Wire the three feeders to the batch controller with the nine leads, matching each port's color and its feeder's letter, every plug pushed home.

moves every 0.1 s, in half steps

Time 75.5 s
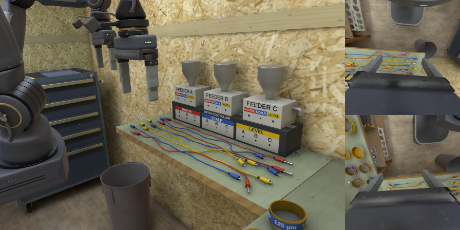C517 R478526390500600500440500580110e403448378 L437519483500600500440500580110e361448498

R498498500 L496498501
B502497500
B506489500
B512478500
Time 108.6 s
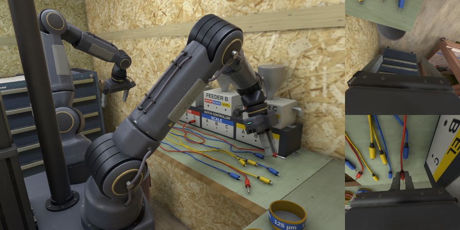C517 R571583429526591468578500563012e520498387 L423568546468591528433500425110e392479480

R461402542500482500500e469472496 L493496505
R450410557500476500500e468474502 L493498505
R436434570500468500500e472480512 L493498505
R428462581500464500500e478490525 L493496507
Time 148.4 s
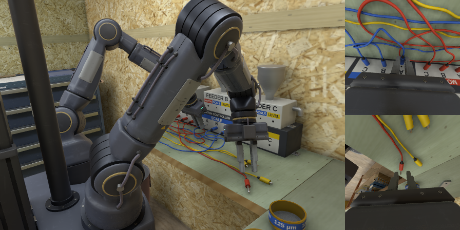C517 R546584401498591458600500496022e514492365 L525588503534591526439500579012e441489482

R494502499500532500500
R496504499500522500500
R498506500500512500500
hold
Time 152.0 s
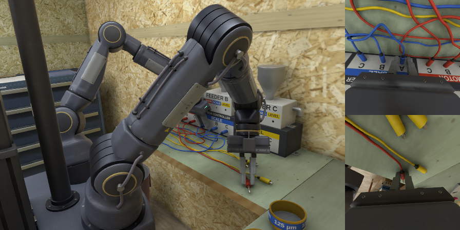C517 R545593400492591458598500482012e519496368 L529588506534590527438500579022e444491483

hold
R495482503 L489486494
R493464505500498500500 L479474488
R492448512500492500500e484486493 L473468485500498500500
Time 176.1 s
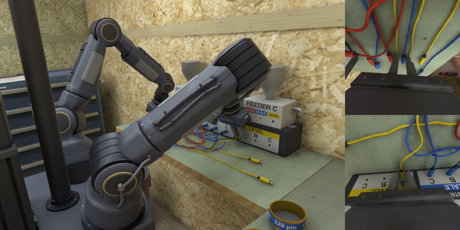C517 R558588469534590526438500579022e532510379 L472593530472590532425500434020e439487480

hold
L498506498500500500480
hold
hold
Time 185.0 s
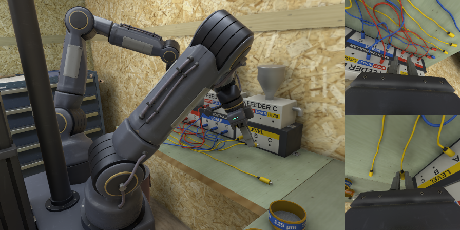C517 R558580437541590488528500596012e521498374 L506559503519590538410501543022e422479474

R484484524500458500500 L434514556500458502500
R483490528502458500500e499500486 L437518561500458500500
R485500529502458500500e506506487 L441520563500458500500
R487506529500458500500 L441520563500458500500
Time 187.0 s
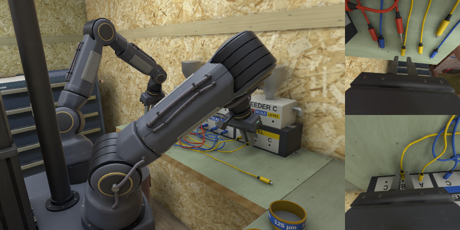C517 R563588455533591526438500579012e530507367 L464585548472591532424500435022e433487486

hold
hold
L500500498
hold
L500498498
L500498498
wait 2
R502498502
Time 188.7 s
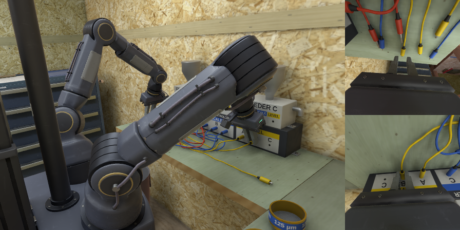C517 R566588457533591526438500579012e531509370 L464585548473591532423500436022e433487486

hold
R507496505504500497500
R502496502502500498511
hold
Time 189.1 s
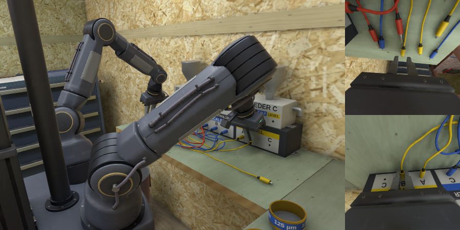C517 R566588457533591526438500579012e531509370 L464585548472591532424500436022e433487486

R502496502502500498500
R500498500
hold
hold
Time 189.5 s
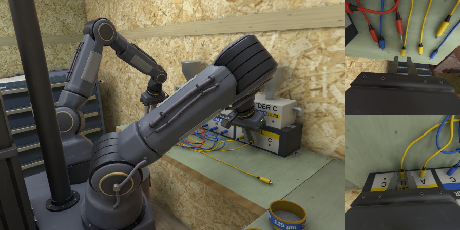C517 R567588458534590526438500579023e531509370 L464585548472591532424500436022e433487486

hold
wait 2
L498506498
L499514496500502500500
L499518496502504500500
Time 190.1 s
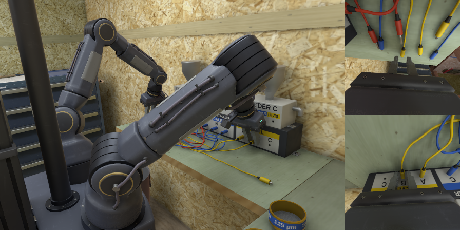C517 R567588458534590526438500579023e531509370 L464587548472591532423499436022e433487486

L499518496502506498500
L499518496500506498500
L500518498
L500518500500502500500
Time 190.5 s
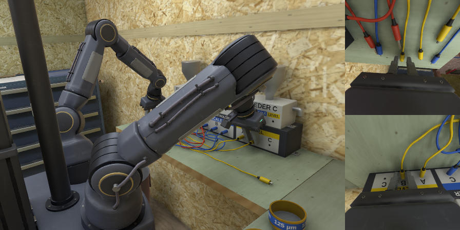C517 R567588458534590526438500579023e531509370 L464591547474591533421500439022e435488486

L498518500
hold
hold
hold
L498500500500500500478
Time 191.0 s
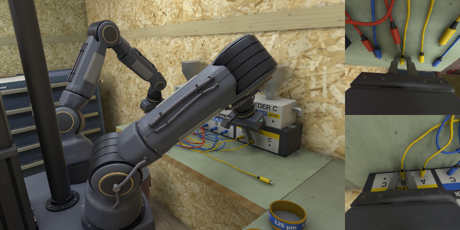C517 R567588458534590526438500579023e531509370 L464593547474591534421500439022e436489487

hold
hold
hold
hold
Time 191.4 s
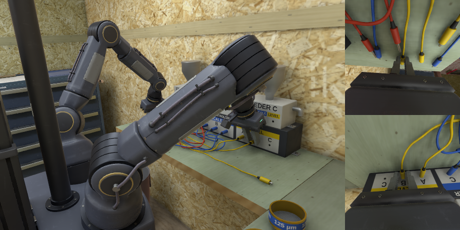C517 R567588458534590526438500579023e531509370 L464593547474591534421500439011e436489487

hold
R488486492 L500480498
R481474485500502500500e488486482 L503460493500504500500
R477466476500508500500 L514434479500512500500
R482470469500514500500 L529422462500522500500
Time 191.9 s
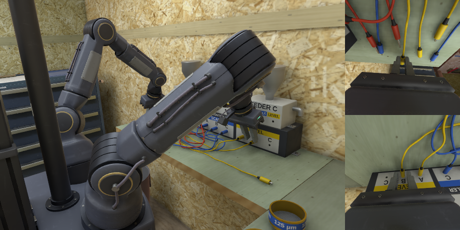C517 R564584455534590526440500580023e529506367 L466586546476591534419500442011e432486485

R485472464500524500500 L541420447500530500500
R488474460500534500500 L549428437500538500500
R489478457500540500500 L558442431500540500500
R491480455500542500500 L563452426500542500500
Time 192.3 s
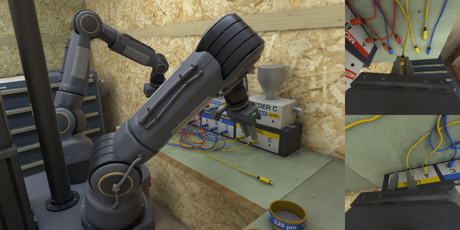C517 R562579447539590518459500591023e522499365 L476571534485591539407500464011e423481478

R493486454500542500500 L564464424500542500500
R495490452500542500500e482486493 L568468419500542498500
R496496450498542502500 L566472420500540500500
R496498450500542502500 L568470419500542500500
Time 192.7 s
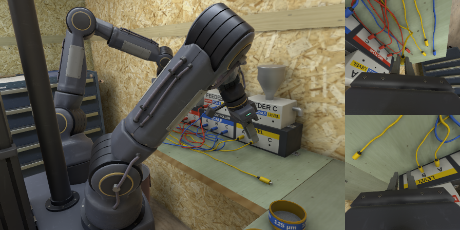C517 R561577438542590506488500599023e518496363 L489565518497591542400500492011e422479474

R496498450500542500500 L568472419500542500500
R494502448500542500500 L569474417500542498500
R494504450500540500500 L569480417500542498500
R496504450500542500500 L569484415498542500500
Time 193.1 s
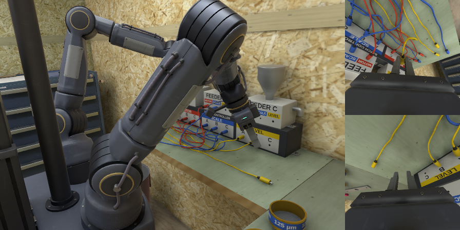C517 R560577427542590493517499599023e514493362 L504560501510590541403501522011e424479471

R497504452498542500500 L569490415498542500500
R497504452498542500500 L571496415500542500500
R495504452500540500500 L574502418500542498500
R494504450500542500500e498500492 L577506424500542498500e548516495
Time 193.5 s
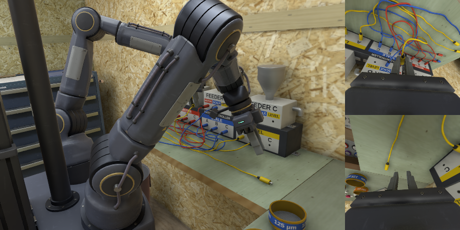C517 R560578417538590481545500589023e513492362 L519559484521591536413500550011e432481467

R494508450500542500500 L578514452500540498500
R495510452500542500500 L582522482500542498500
R493514454500538500500 L567524509500538500500
R494516460500532500500 L550520525500532498500
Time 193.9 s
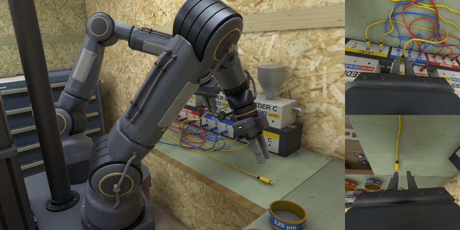C517 R559581408531591471569499572023e512492361 L535563478530591529431500572011e442486469

R494522471500522502500 L538518529500522498500
R497526482500512500500 L530514527
R496518493 L517508515500504500500
R497506496
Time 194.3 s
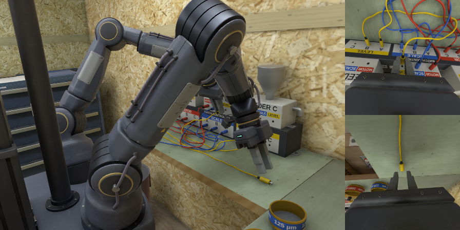C517 R558586403527591468577500564023e513493361 L542566483533591525439500579011e447489473

hold
hold
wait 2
L496498503
hold
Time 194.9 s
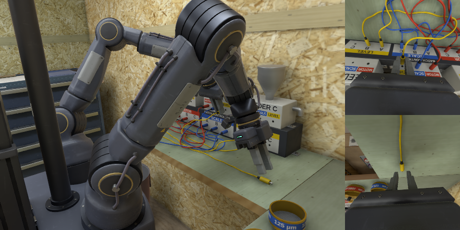C517 R558586403528591468576499565023e513493361 L541566483534591525439500579011e447489473

hold
hold
R496506503 L498498502
R496512503498502500500 L501496506500498498500
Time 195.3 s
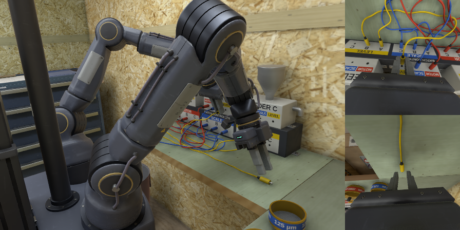C517 R558587403528591468576500564023e514493361 L541566483534591525439501579011e447489473

R496516503 L506496509
R496516503 L508498509
R496518503500502500500 L507498507
R496518501 L508498509
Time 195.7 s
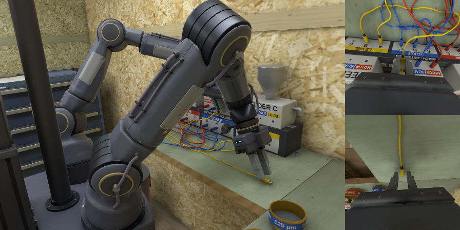C517 R558590404527590467578500563023e516494362 L543566485534591525438501579011e448490474

R498518500 L513498512502500498500
R498516500 L518496517504500497500
R498510500 L513496514504500497500
hold
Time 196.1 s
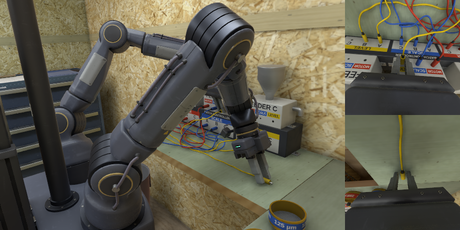C517 R558593403527590467578500563023e518496363 L544566486533591526438500579011e450492474

L505496507501500496500
R500500500500500502477 L501498504499500496511
hold
R500500500500500500500 L501498504502500498500
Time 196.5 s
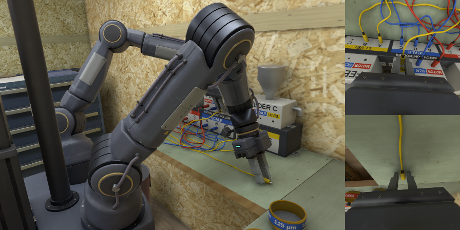C517 R558593403526591467578501563022e518496363 L544566486534591525439501579011e449491474

hold
hold
hold
hold
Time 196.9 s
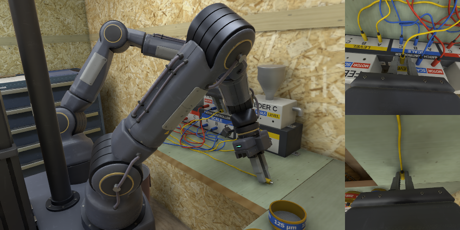C517 R558593404526591467577500563012e518496363 L545566486534590526439501579022e449491474

hold
hold
R496484499e496500493 L486484493
R496468501500498500500 L473472485500496500500
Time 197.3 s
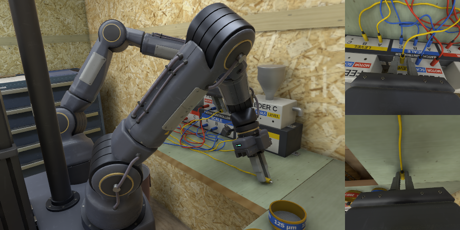C517 R558592404526591467577501563012e518496363 L544564485534590526438501579022e448491474

R499458506500490500500 L453466489500486500500
R501458514500480500500 L437472500500474500500
R500458518500468500500 L427482512500466500500
R500460522500462498500 L426488517500462500500
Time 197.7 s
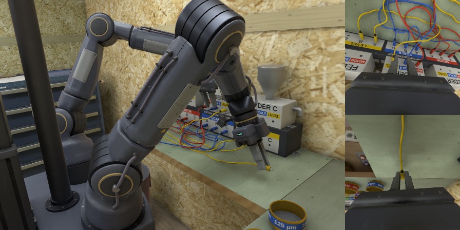C517 R558583407531591472566501575012e513493361 L531559486529590532425501566022e440485471

R501462526500458498500 L423492521500458500500
R502468530500460500500 L425494523498458500500
R501472536500458500500 L427494531498456500500
R500478541500458500500 L430494536500458502500
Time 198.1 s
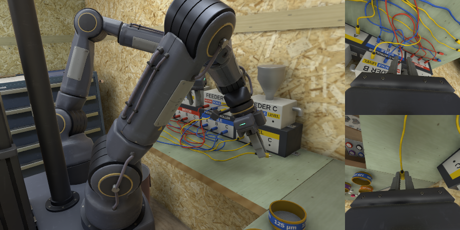C517 R559577413538591482541501591012e509490359 L516558491518590539409501540022e432481470

R498486543500458500500 L438496545500458502500
R499492545502458500500e510506498 L445500552500458500500
R499498547502458500500 L450506559500458500500
R499502547502458500500 L451512561500458500500
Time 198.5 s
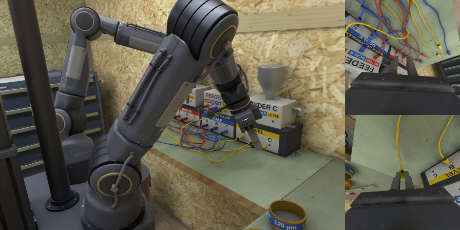C517 R559576422542591494513500599012e510491358 L506559502506590542401501512022e428480470

R501504547500458500500 L453518560500458502500
R503506546500458498500 L452520558500458500500
R506512542500458500500 L456522554500458500500
R510516539502458500500 L456524554500458500500
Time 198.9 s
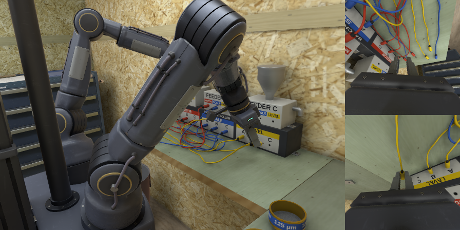C517 R560578432541591507482500598012e514493359 L497563514493591542402501482022e429481472

R515520534502460500500 L456526554500458500500
R516520531500460498500e532528496 L456524554500460500500
R520522527500458500500 L457524551500460500500
R521524524500458500500 L458526553500458500500
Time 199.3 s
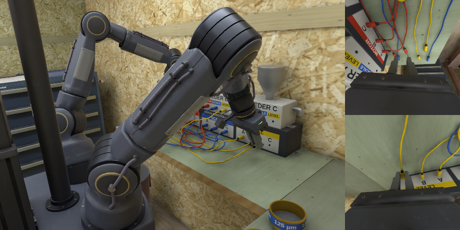C517 R565583438538591519454500589012e520498358 L488569525481591538411501454022e432483475

R523524524502464500500 L457532551500458500500
R523522524502470498500 L458538547500458500500
R523516524500480500500 L465546540500458500500
R522510520 L473552530500462500500
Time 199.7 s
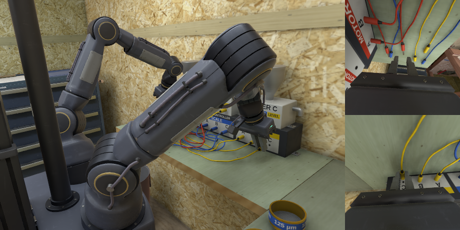C517 R570588443533591526439500579012e526504358 L481577534471591530429500430022e438487479

R514504511500498500500 L483554516500470500500
L489548506500480500500
L496526501
L498508498500498500500
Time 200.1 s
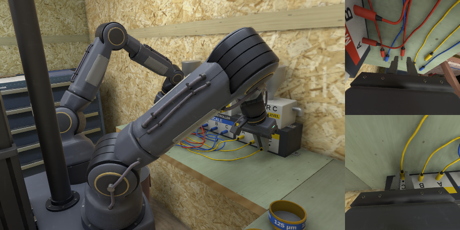C517 R571588444533591526438500579012e527506359 L479585536467591527438500422022e444491482

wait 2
R498498500 L498498500
hold
R500498502 L496500499500500500517
R503496504 L495506497
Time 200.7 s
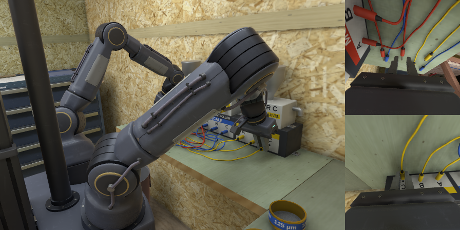C517 R571588444533591526438500579012e527506360 L479585535467590526438500422022e444491482

R507496505 L495508495
R509498506 L495510493
R510498508 L493510493500500498500
R510498508 L493510495
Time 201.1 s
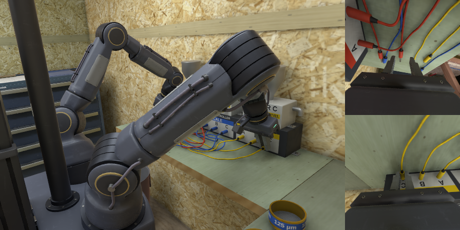C517 R573588445533591526438500579012e529507361 L478588534467591526438500422039e444491481

R510496510 L495510497
R517496513501502496500 L497512496
R517496515503502495500 L498516498
L498518500
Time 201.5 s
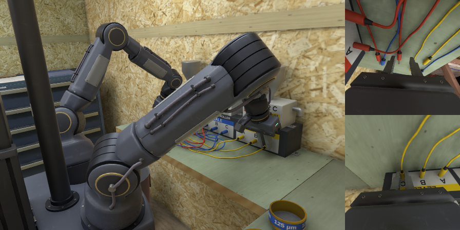C517 R575588447533591525439501579012e530508363 L477590534467591526438500422039e445491481

R510496508 L500516500500498500480
R505496503504500497500e503506495
R502496502502500498510
hold
